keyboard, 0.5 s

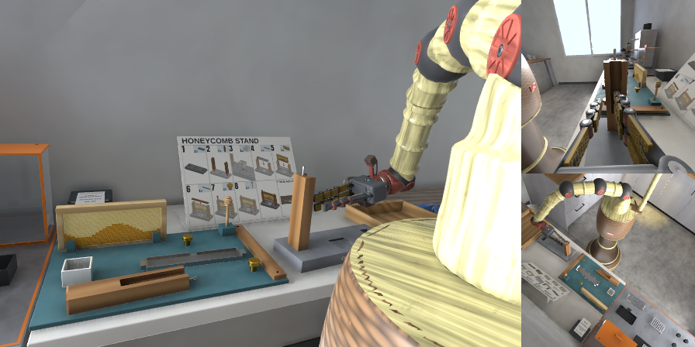R 186 271 834, -87 19 -46, -47 0 88, 24. Base. Camera 1272, 2 24 97, 100 -7 0

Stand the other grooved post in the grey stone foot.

> d38 r43 s59 i1 l1 z40
